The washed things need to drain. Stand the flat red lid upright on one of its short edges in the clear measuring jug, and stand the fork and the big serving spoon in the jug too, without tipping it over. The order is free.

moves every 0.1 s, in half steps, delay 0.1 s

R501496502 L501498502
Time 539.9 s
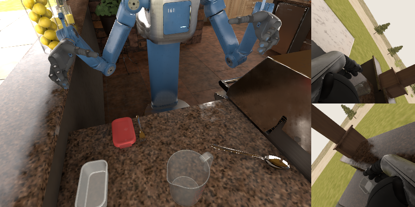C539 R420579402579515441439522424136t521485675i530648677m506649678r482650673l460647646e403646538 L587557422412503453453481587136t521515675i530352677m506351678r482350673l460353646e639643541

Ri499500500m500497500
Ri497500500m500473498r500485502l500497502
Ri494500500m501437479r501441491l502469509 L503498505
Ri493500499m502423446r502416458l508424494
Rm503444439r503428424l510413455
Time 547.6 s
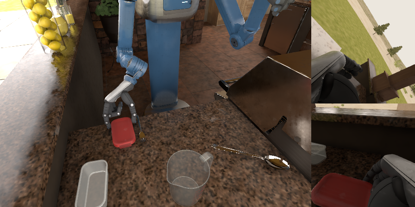C539 R452648392513584447403500475064t522509677i521625678m508562605r486557594l470556585e440626537 L588522423412503453454481587136t521515675i530352677m506351678r482350673l460353646e639608541

Rt501528498i502475499r500500496l501500496
Rm500500495r500500496l501501496
Rt500527498i501474499m500500496r500500496l501501496
Rm500500496r500500496
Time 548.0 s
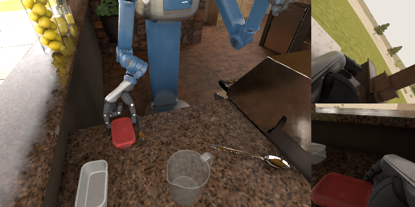C539 R452648392513584447403500475060t522512677i522624678m509562599r486557589l470556580e440626537 L588522423412503453454481587136t521515675i530352677m506351678r482350673l460353646e639608541

Ri501473498m500500496r500501496l500501497
Rm500500496r500501496l500501497
Rt501526498m500500496r500501496l500501497
Rm500500496r499501496l500501497
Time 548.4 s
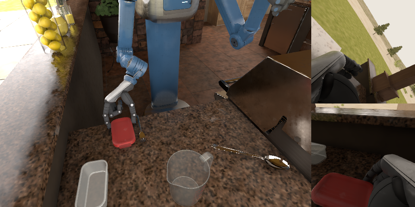C539 R452648392513584447403500475060t522511677i521624678m509562595r486557585l470557576e440626537 L588522423412503453454481587136t521515675i530352677m506351678r482350673l460353646e639608541

hold
R500496502m500501497r499502498l500501498
R500488502
R500470502
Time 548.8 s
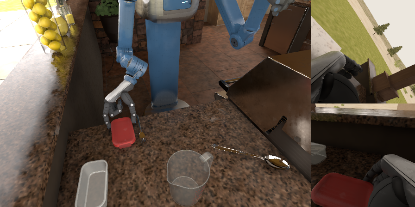C539 R452648392513584448403500475061t522511677i521624678m509563590r486559581l469559573e440626537 L588522422412503453453481586136t521515675i530352677m506351678r482350673l460353646e639608541

R500450502m500501499r500502499
R502438500e499496471
R502438500
R502452499
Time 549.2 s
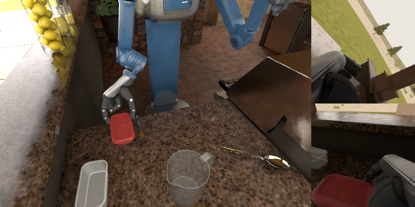C539 R453637392513584447403500475061t522511677i521624678m509564589r486561580l469559572e440625533 L588522423412503453453481587136t521515675i530352677m506351678r482350673l460353646e639608541

R500476500
hold
hold
hold
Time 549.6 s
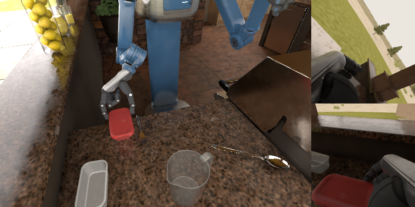C539 R453633392513584448403500475061t522511677i521624678m509564589r486561580l469559572e441625531 L588522422412503453454481587136t521515675i530352677m506351678r482350673l460353646e639608541

hold
hold
R500496502
Rt500527498i503474499
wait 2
R508486494501496504500
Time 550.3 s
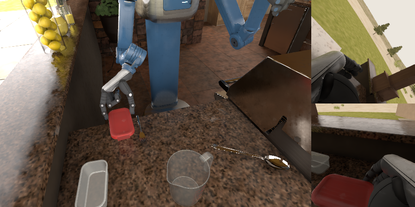C539 R453633392513584448403500475061t521511677i522624678m509564589r486561580l469559572e440625531 L588522422412503453453481587136t521515675i530352677m506351678r482350673l460353646e639608541

R516474483502490511500
R525460471504484517500
R533452463505478522500e483482432
R539444456504476526500e481476424
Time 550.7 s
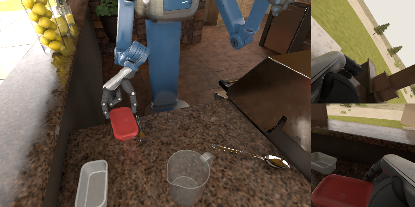C539 R457627387510586450406491467061t521511677i522624678m509564589r486561580l469559572e440624526 L588522423412503453453481586136t521515675i530352677m506351678r482350673l460353646e639608541

R539442456506474528500
R541440456506472528500
R541442456504472526500
R541444456504474526500t503526498
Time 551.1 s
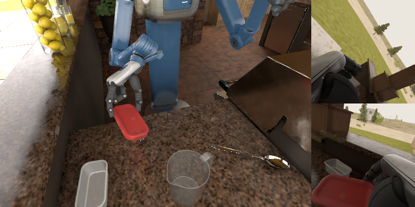C539 R465616377500590456418474449061t521511677i522624678m509564589r486561580l469559572e436618509 L588522422412503453453481586136t521515675i530352677m506351678r482350673l460353646e639608541

R540444458504474526500e492466426
R542446458506474528500e492462428
R540448458506472528500
R540450458504472526500
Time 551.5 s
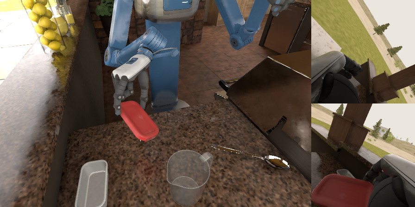C539 R474603366487590459439460431061t522511677i522624678m509564589r486561580l469559572e435609491 L588522422412503453453481586136t521515675i530352677m506351678r482350673l460353646e639608541

R540450460504474526500
R542452460504474526500
R542454460504474528500
R540458462504474528500e502458447
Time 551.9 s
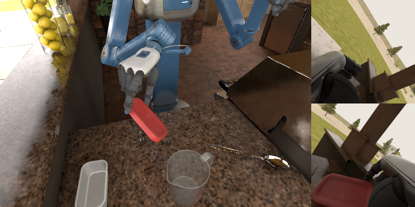C539 R483594357475588460462453420061t522511677i522624678m509564589r486561580l469559572e436601478 L588522422412503453453481586136t521515675i530352677m506351678r482350673l460353646e639608541

R540460462504474526500e502458449
R540462462506474526500
R540466462506474526500
R540468462506474526500
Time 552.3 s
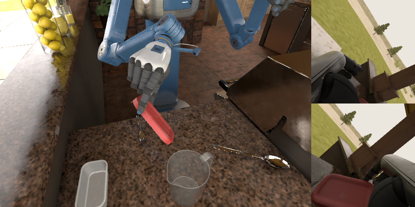C539 R490586348463584459488452413061t522511677i522624678m509564589r486561580l469559572e437592468 L588522422412503453453481586136t521515675i530352677m506351678r482350673l460353646e639608541

R539470464504472526500
R539472464504472528500
R539474464506474528500
R539478464506474526500
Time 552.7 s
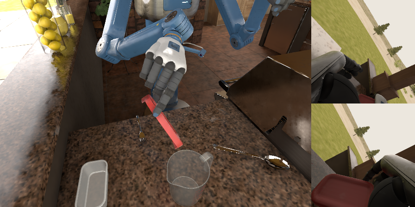C539 R498580339453576456515457411061t522511677i522624678m509564589r486561580l469559572e440584459 L588522423412503453453481586136t521515675i530352677m506351678r482350673l460353646e639608541

R539480464506474526500
R539484464506474526500e514458466
R539486464506474526500t503527498i500474499
R537490463506474526500
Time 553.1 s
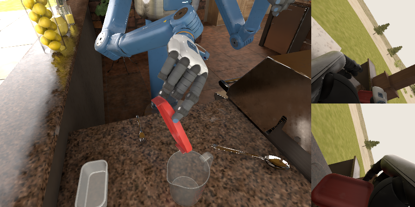C539 R506576330445568451539469413061t522511677i522624678m509564589r486561580l469559572e443575452 L588522422412503453453481586136t521515675i530352677m506351678r482350673l460353646e639608541

R537494463508474527500
R538496461508474527500
R537498463509474525500
R535502465507474524500
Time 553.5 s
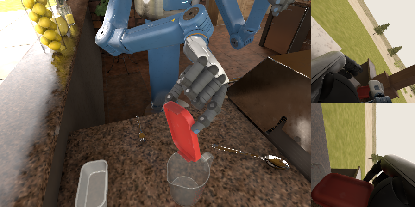C539 R513575322440560446556483419061t523511677i520624678m509564589r486561580l469559572e447569448 L588522422412503453453481586136t521515675i530352677m506351678r482350673l460353646e639608541

R532504468507476522500t500527497
R524504477507482516500
R518500484504486511500
R510502494
